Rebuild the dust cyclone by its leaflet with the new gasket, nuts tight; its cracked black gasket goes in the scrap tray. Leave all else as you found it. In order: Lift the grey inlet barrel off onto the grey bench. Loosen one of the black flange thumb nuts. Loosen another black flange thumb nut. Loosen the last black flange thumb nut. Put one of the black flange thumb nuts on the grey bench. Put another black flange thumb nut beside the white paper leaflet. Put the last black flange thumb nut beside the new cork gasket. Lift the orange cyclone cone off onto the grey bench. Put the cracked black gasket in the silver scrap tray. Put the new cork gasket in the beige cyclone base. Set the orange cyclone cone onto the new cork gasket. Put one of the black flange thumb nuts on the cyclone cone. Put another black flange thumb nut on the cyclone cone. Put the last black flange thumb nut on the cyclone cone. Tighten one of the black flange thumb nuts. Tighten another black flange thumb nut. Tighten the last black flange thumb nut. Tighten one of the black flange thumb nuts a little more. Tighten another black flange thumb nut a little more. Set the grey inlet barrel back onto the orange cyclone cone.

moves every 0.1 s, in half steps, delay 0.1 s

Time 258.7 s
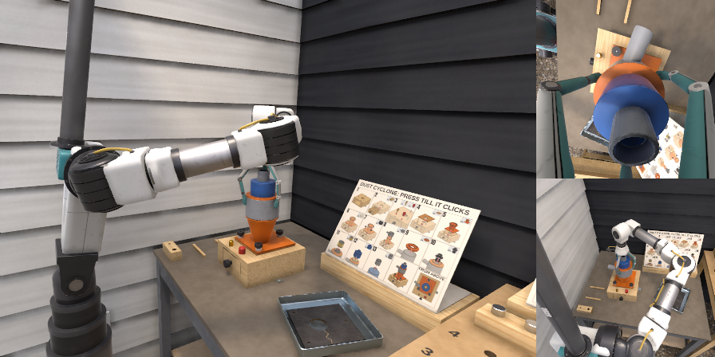C513 R497584525501600500594499533112t500444698i556534699m444534699e505521436

hold
R498488501
R496480501
R496474501
R496476501
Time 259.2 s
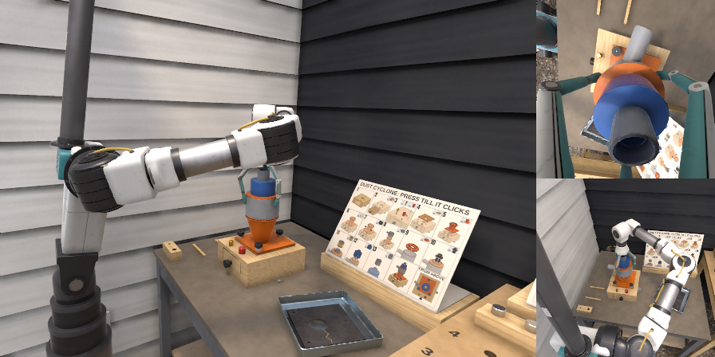C513 R497583525501600501594499533112t500444698i556534699m444534699e505520436

R498482501
R498488501
hold
hold
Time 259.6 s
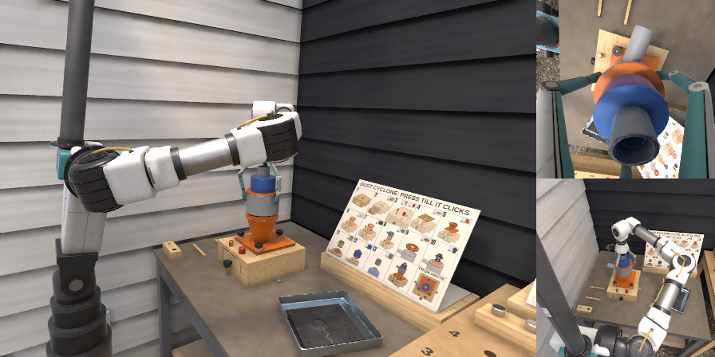C513 R497580525501600501594499533112t500444698i556534699m444534699e504519437

hold
R496498501499494498500
R496500501499488498500
R498500499498482499500
R498502499498480501500m557466488
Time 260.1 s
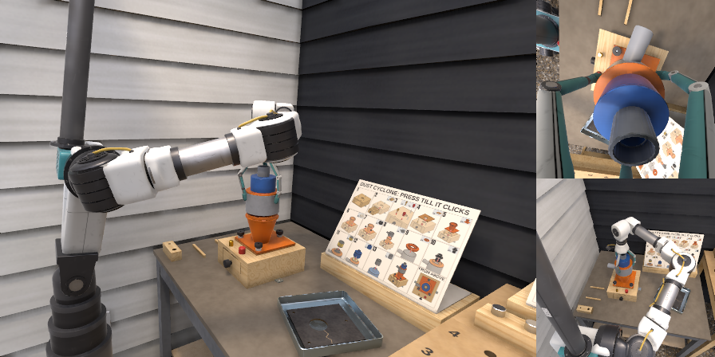C513 R497580525501600500594499535112t500444698i556534699m444534699e504519437

R498506499e502506499
R498512501500490500500e501502498
R498516501e503506495
R496520501
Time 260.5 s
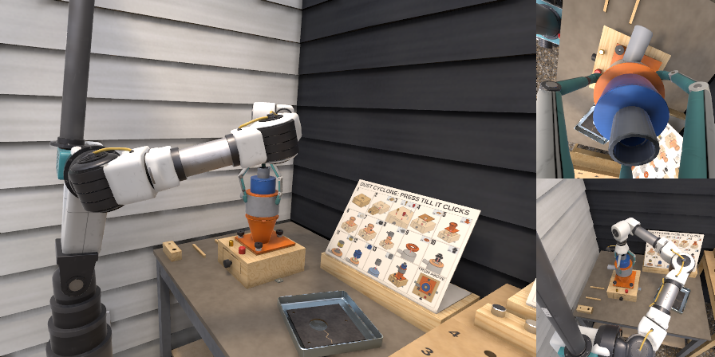C513 R497582525501600500590500543112t500444698i556534699m445534699e504520437

R496522499
R498524501
R498524501
R498526501
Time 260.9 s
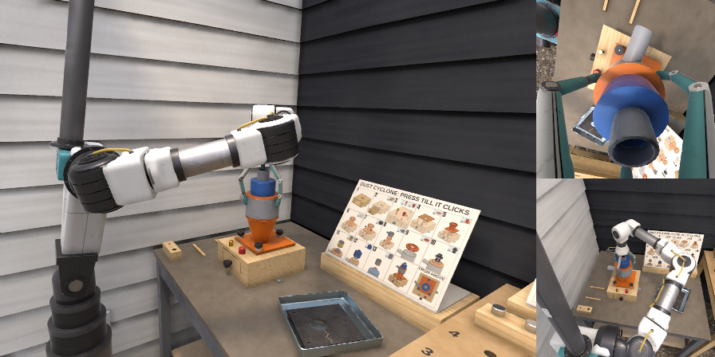C513 R497584525501600501590499544112t500444698i556535699m444535699e505520436

hold
R498520501
R498510501
R498504499
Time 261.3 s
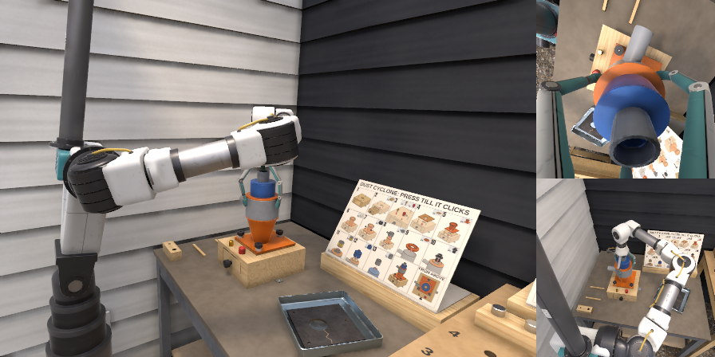C513 R497585525501600501590499544112t500444698i556535699m444535699e505521437

R498502499
R498500499
hold
hold
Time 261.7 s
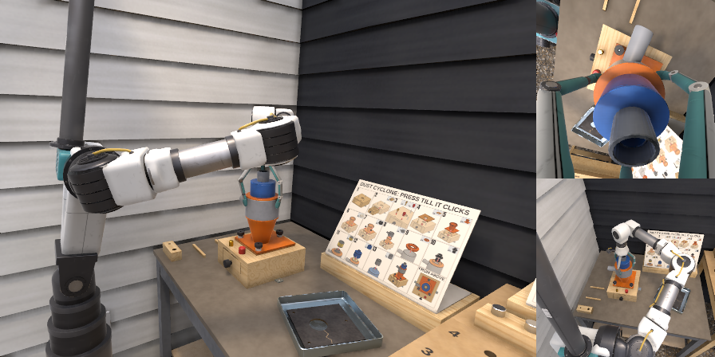C513 R497585525501600500590499544112t500444698i556535699m445535699e505521437

R498494499
R498490499
hold
hold
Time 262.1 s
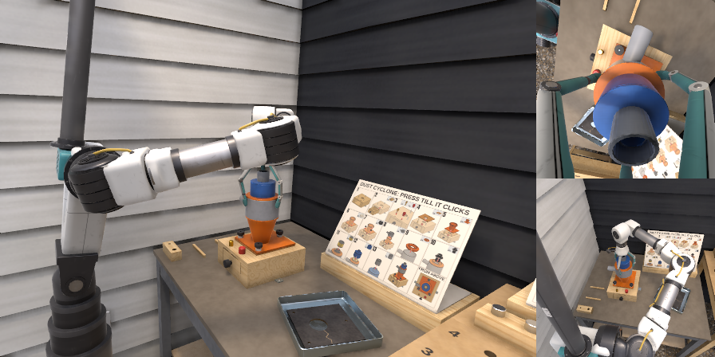C513 R497584525501600500590499544112t500444698i556534699m445534699e505521437

hold
R498500499t500521498i470482498m529482498
R498504499t500500499i500500501m500500501
R498506499t500499500i501500500m499500500
Rt500499500i501501500m499501500
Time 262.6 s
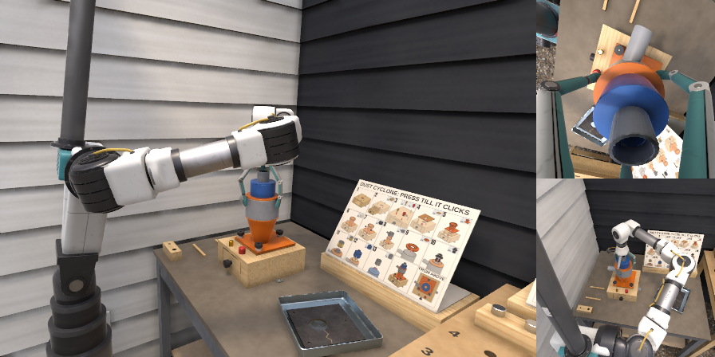C513 R498584525501600500590499544114t500443698i557535699m444535699e505521436

R498502501t500499501i501501500m499501500
R496494501t500498500i501501500m498501500
R496482501t500488500i506503500m493503500
R496468501t500483501i510505500m488505500
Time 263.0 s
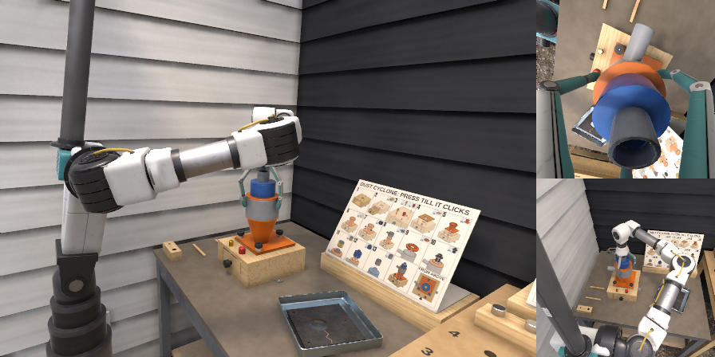C513 R498585525501600500590499544119t500440698i560536699m442536700e505521436

R496452501t500482501i514507500m486507500
R496438501t500484501i514507500m485507500
R496418501t500485500i513507500m486507500
R496402501t500487500
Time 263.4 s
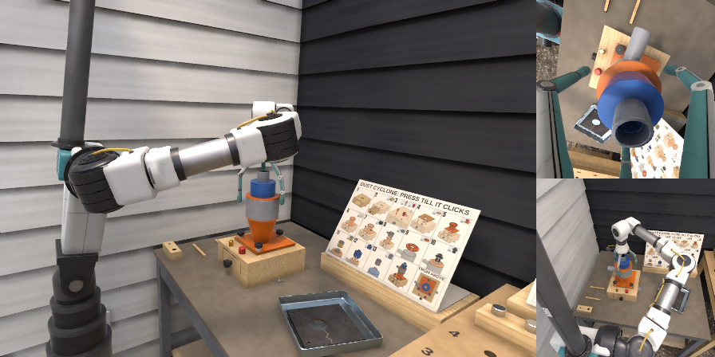C513 R498579525501600500590499544158t500418700i576544699m425544700e504518437

R496388501e480450510
R496382499e476444511
R491386496m501499500e473436506
R483394490i499499500e470430496
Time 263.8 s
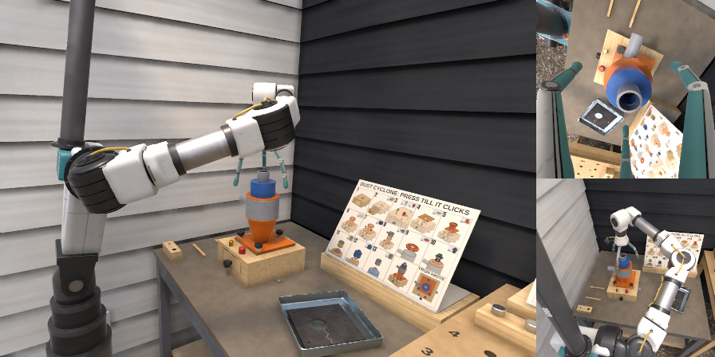C513 R497563525501600500590499544175t500405699i584549699m416548700e501511438

R459416474
R436438458
R423462449
R423476449
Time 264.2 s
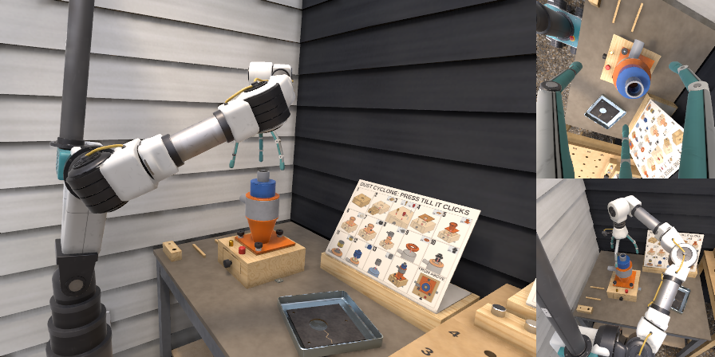C513 R493549522501600500590499544175t500405699i583548700m417547700e497501437

R436486458
R451492468
R470496482
hold
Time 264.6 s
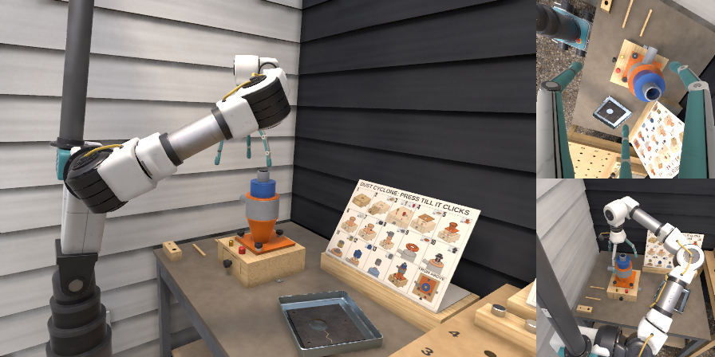C513 R483546515501600500590499544175t500405699i583548699m417547700e497499431

hold
R496498499
hold
hold
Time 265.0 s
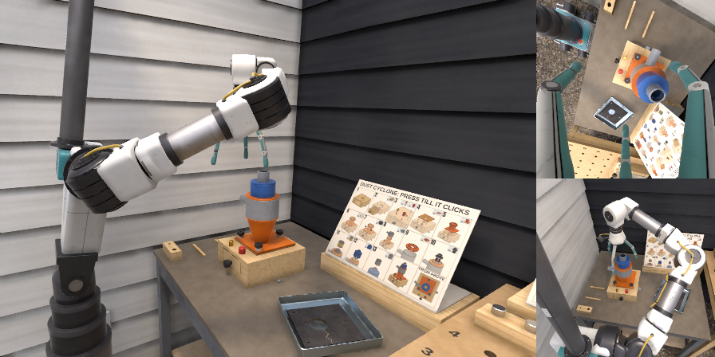C513 R481546514501600500590499544175t500405699i583548699m417547700e497499431

hold
hold
hold
hold
